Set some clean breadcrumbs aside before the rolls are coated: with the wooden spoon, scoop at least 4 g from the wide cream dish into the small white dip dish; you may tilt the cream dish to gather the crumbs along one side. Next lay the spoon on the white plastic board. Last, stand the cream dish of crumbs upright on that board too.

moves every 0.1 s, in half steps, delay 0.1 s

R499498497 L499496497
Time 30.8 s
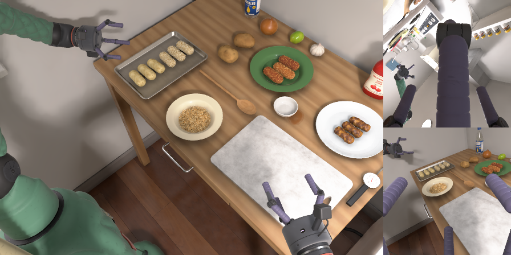C556 R538680330475507597590466526102e497610252 L431691465599507485517475595102e358624415

L503500497502502501500
L510502497507504505493
L522510497514510509500
L535516498522516514487
L546524495527520518500
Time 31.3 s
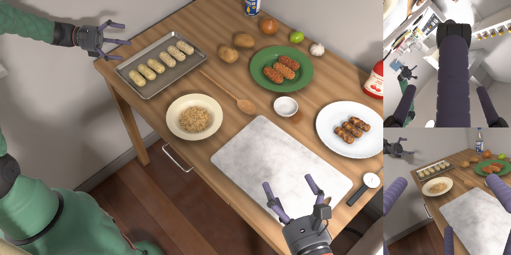C556 R538680330475507597590466526102e497610252 L433693465598511481521471593102e360625416

L551528495531522522481
L553530494532524524500
L553530494532524524492
L554530496532524524500
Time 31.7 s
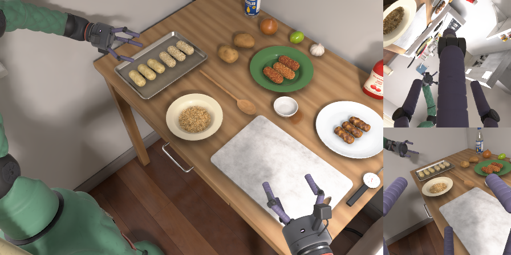C556 R538680330475507597590466526102e497610252 L442698465592527472538459583081e367626417

L554530496532524522493
L554528498534524523500
L553530495534524523494
L552528497534522523500
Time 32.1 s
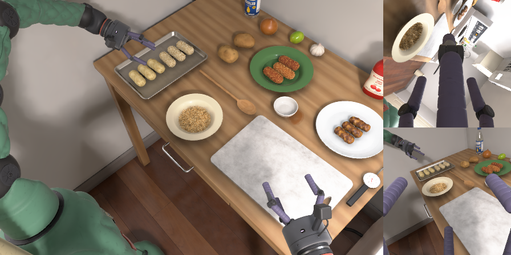C556 R538680330475507597590466526102e497610252 L452704464582546466555450567068e375627418

L552530497532522524494
L554528498532524524500
R498496499 L554528498532524522493
L554530498534524523500
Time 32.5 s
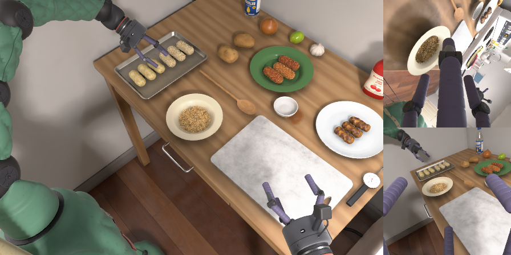C556 R538680330475507597590466526102e497610252 L461710464569563465571448548057e384628418

L552530497534524523494
L551528499534524523500
L551528499532524522494
L551528499532524522500
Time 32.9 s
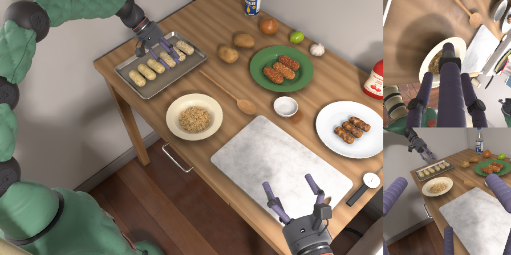C556 R538680330475507597590466526102e497610252 L471715464555578470583451526045e394629417

L553528500534522525493
L553528500534524523500
L553528500534524523495
L553528500532524522500
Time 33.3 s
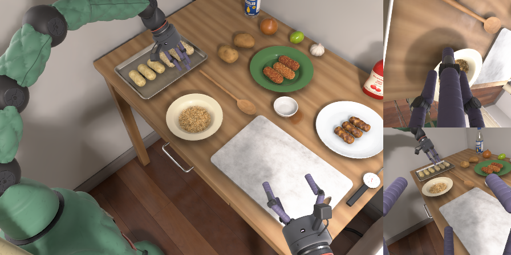C556 R538680330475507597590466526102e497610252 L480721464540590480592460504032e405632414

L555528501532522522500
L561534501532522522500
L568542501532522522500
L575548499531522522500
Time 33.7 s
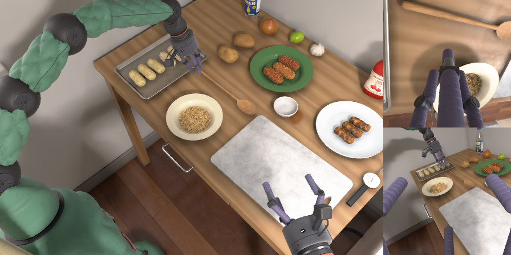C556 R538680330475507597590466526102e497610252 L491727465525597493595474484030e418638411

L578552500529522519500
L570544501526518516500
L551534499519512511500
L530518500513506507500
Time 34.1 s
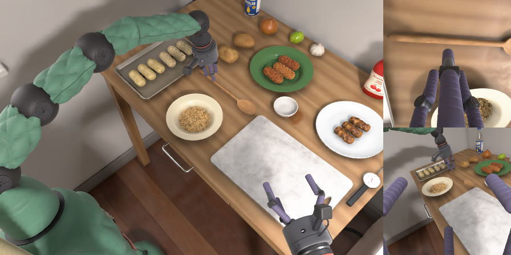C556 R538680330475507597590466526102e497610252 L504736465514599507595489469030e431651407

hold
hold
hold
hold
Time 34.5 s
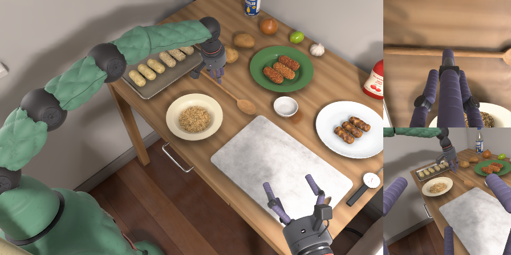C556 R538680330475507597590466526102e497610252 L507737465512599510594492467030e433654405

L496498499
hold
hold
L494496498
L492496497
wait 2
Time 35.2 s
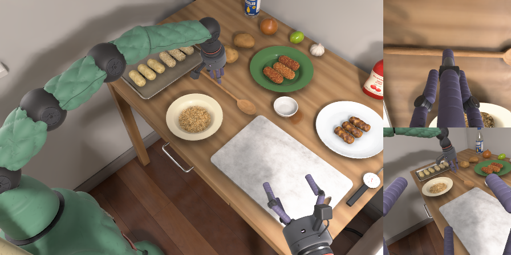C556 R538680330475507597590466526102e497610252 L507737465512599510594492467030e433653406

hold
L497514501
L498532499500502500500
L498550499
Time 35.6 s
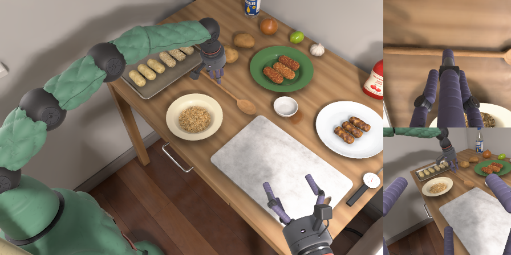C556 R538680330475507597590466526102e497610252 L507740465512599510594492467030e433655406

L498552499
L498544499
L498534499500500500491
L496520499
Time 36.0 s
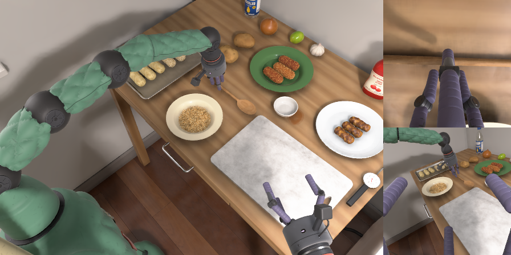C556 R538680330475507597590466526102e497610252 L507748465512599510594492466030e434662406

L496510499
L496502499
L496502499
hold
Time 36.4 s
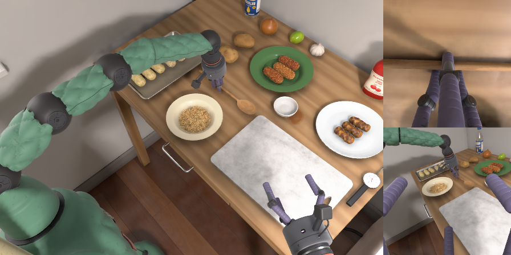C556 R538680330475507597590466526102e497610252 L507750465511599510594493467021e435663406

L498498499501500498479
hold
L496500499
L496500499500500500500
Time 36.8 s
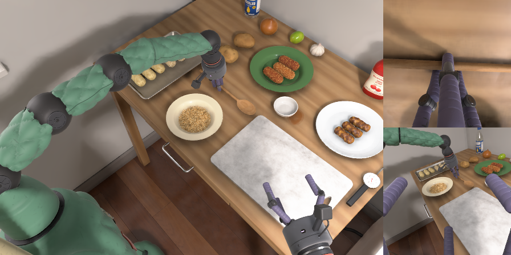C556 R538680330475507597590466526102e497610252 L507750465512599510594492466018e435663406

hold
hold
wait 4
L494488500
L493474502502500501500
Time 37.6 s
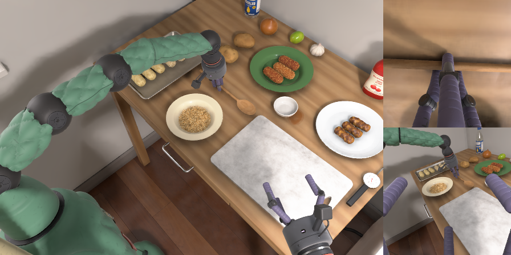C556 R538680330475507597590466526102e497610252 L507750465512599510594492466018e435663406

L487446506503500503500
L480424508505500504500
L462408506510500508500
L443404499513500511500
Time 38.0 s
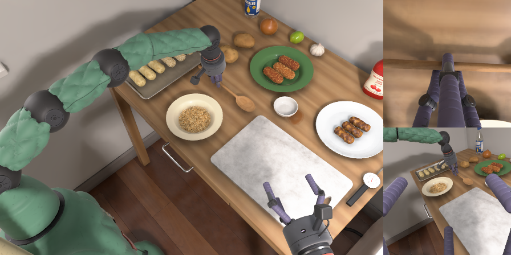C556 R538680330475507597590466526102e497610252 L505742466510599513594495466018e432653406

L420404491516496514500
L402410482517492519500
L390422469517486523500
L386434457518478526500
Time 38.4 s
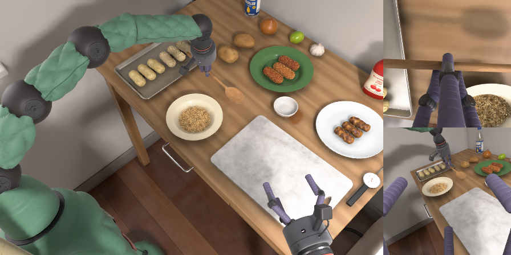C556 R538680330475507597590466526102e497610252 L492726465501597523595506469018e422632403

L385446446520470528500
L387452443520466528500
L392454438519464530500
L397456438519464530500
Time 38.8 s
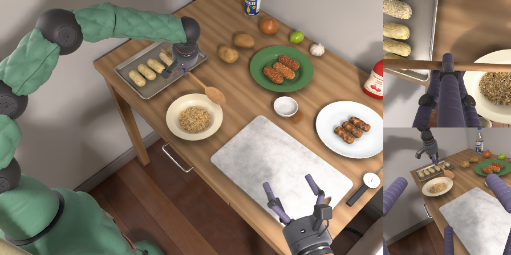C556 R538680330475507597590466526102e497610252 L473717456482593533596523487018e415618397

L400458435519464530500
L404460436518466528500
L403468444515472522500
L405478456511478517500
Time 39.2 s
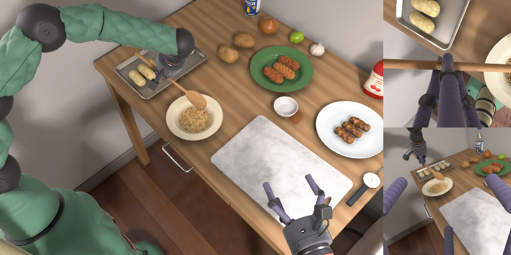C556 R538680330475507597590466526102e497610252 L456710445460584537592539509018e410612392

L416490474507486511500
L434496487
L459500496
hold
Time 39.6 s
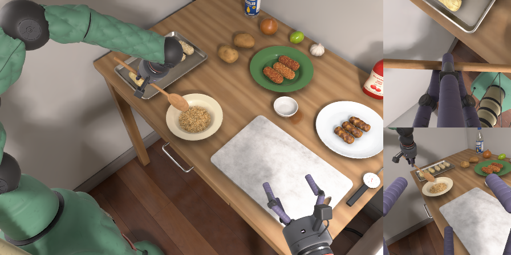C556 R538680330475507597590466526102e497610252 L443708440453580537588544518018e405609391

hold
hold
hold
hold
L498510499501500503500
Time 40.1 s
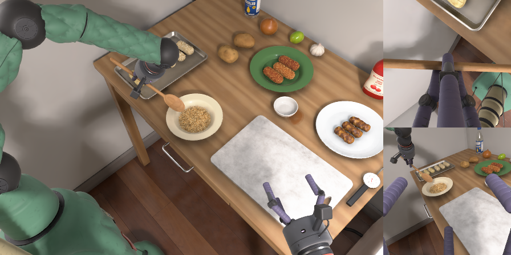C556 R538680330475507597590466526102e497610252 L442709440452580537588544518018e404609391

L501524498502500505500
L505536498
L510540495
L513536494
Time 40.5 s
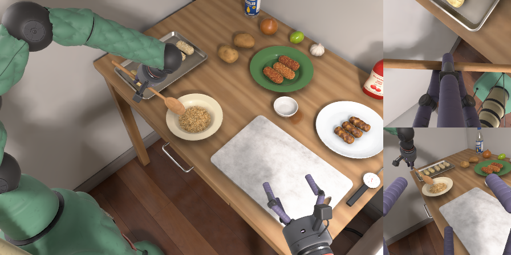C556 R538680330475507597590466526102e497610252 L443714440450578538587546519018e408612392

L516530491499500497500
L518526492
L520526490498500495500
L518528492496500492500
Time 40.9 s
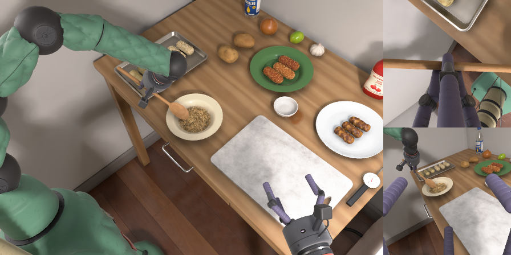C556 R538680330475507597590466526102e497610252 L446720439451579537587545519018e412616393

L517530493496500488500
L513532494495500483500
L511534493492500480500
L511534493491500478500
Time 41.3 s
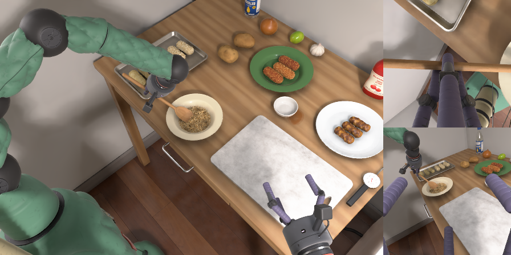C556 R538680330475507597590466526102e497610252 L449725437458584535591538517018e412617393

L511534493491500478500
L513530494491500478500
L515526493491500478500
L515520493491500478500
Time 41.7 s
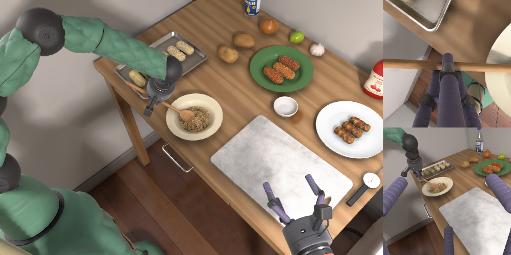C556 R538680330475507597590466526102e497610252 L452731436469591530595527516018e410617395

L515518493491500478500
L511516493491500478500
L508514494490500475500
L503514499489500473500
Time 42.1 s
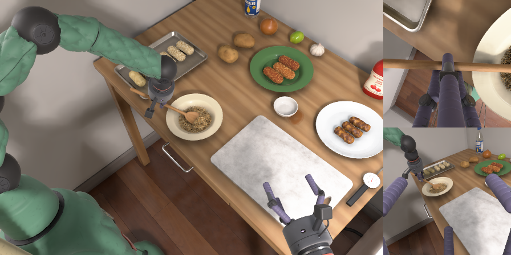C556 R538680330475507597590466526102e497610252 L455735435482595524598515514018e406617396

L500516500488500468500
L494514500487500470500
L490508503489500471500
L490502503490500475500
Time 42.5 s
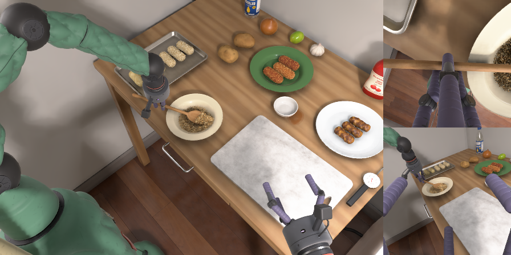C556 R538680330475507597590466526102e497610252 L454738435499598517599499514018e400615398

L490494503492500480500
L490490503495500485500
L492488504496500488500
hold
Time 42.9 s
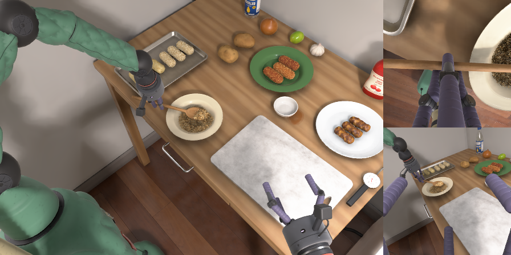C556 R538680330475507597590466526102e497610252 L453737436509599514598489514018e395613398

hold
L498496499
hold
hold
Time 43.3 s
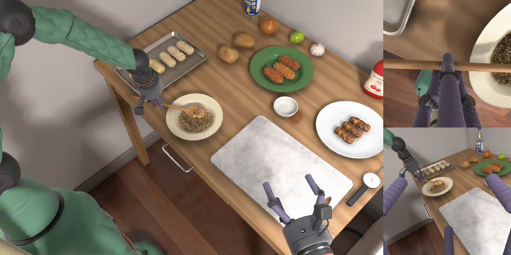C556 R538680330475507597590466526102e497610252 L453737436510599513598488514018e394613398

hold
hold
hold
hold
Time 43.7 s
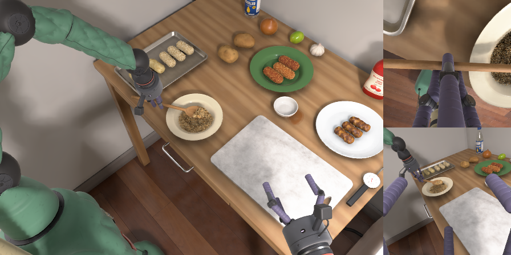C556 R538680330475507597590466526102e497610252 L453737436510599513598488514018e394613398

L504496499
L513496498500498500500
L533496497500494500500
L550496497500492500500
L572496496500488500500
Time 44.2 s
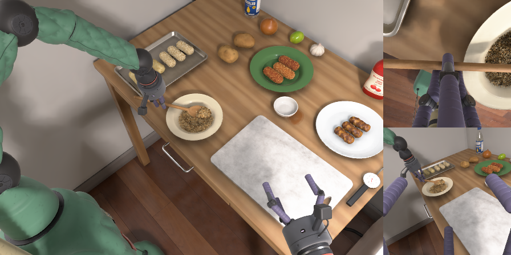C556 R538680330475507597590466526102e497610252 L458737436510599513598488517018e397614398

L586494497500486500500
L598494494502484501500
L602494494502484501500
L604494495502484501500
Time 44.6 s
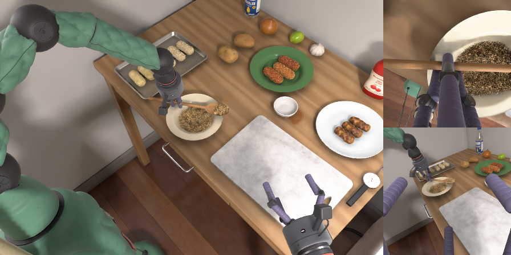C556 R538680330475507597590466526102e497610252 L474736435507599514596489526018e409619398

L604492495500484500500
L604492495500484500500
L606494495500484500500
L606494493502484501500
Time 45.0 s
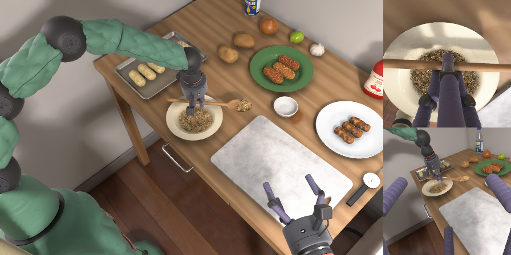C556 R538680330475507597590466526102e497610252 L493736434505599515593490535018e423627396

L606496493502484501500
L606496493502484501500
L604496495500484500500
L591496494501486498500
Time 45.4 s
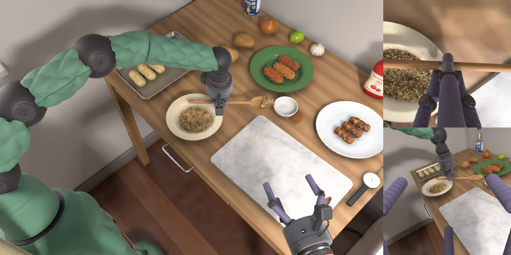C556 R538680330475507597590466526102e497610252 L512735433502599515589492544018e437639392

L575498497501488498500
L554498498
L534496499501494498500
L515496499
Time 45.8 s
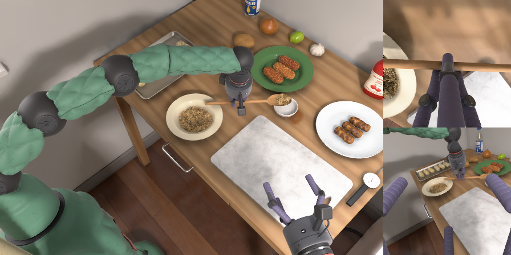C556 R538680330475507597590466526102e497610252 L523736433501599516587491549018e446650389

hold
L498496499500500500500
hold
hold
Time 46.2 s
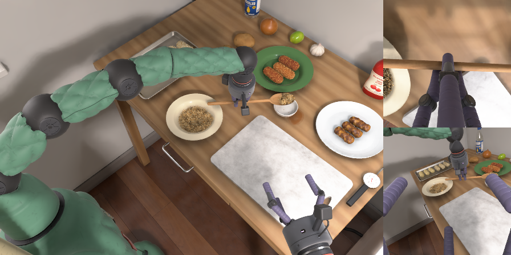C556 R538680330475507597590466526102e497610252 L525735433501599516586491550018e446651388

hold
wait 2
L496498499502500501500
L496498501510500501500
L497500503520500505500
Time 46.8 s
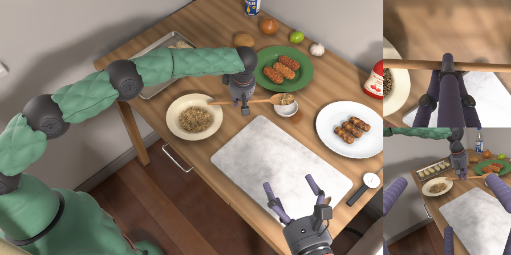C556 R538680330475507597590466526102e497610252 L525736433500599517586491550018e447651388

L495502507530502506500
L495504509537502509500
L495504509542502508500
L495500509543502509500
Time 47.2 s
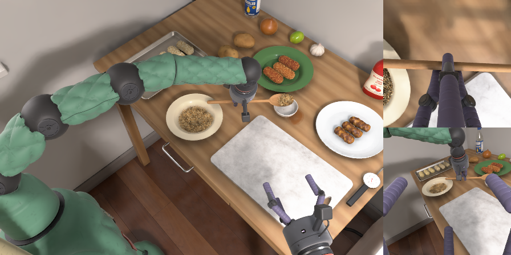C556 R538680330475507597590466526102e497610252 L524737434496593536587486547018e448651384

L495494509543502509500
L495488507543504511500
L498484506543504511500e521514471
L498482506543506509500e521522471
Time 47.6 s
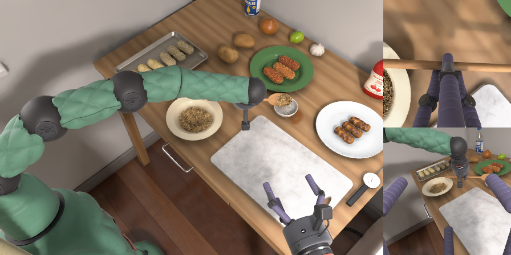C556 R538680330475507597590466526102e497610252 L524736435491581559589480540018e451652378

L498482506543506509500e518524473
L497482503543506509500
L499482502543506509500
L500484500541506510500
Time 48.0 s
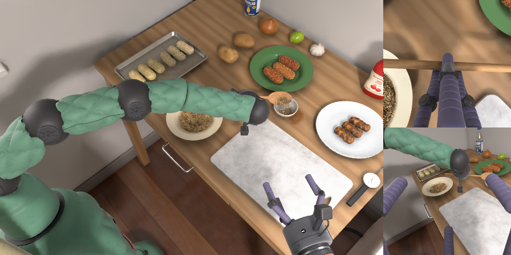C556 R538680330475507597590466526102e497610252 L524733436490562578592476531018e453656374

L499486502533506508500
L498488499522504504500
hold
hold
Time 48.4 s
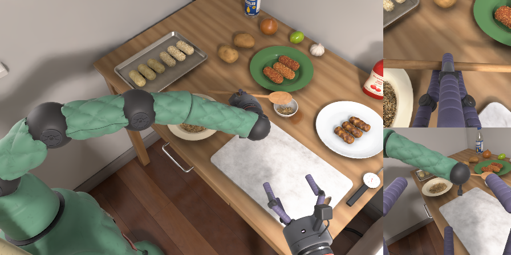C556 R538680330475507597590466526102e497610252 L525732436490549587593475525018e454659371

L497496501502500501500
L497496501
hold
hold
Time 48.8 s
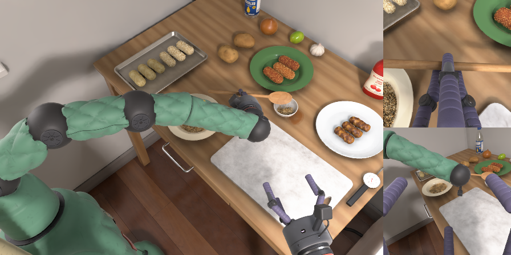C556 R538680330475507597590466526102e497610252 L525732436490548587594475525018e455660371

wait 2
L486488497495498502500
L472478494490496505500
L446462489482494508500
L423452485474490512500
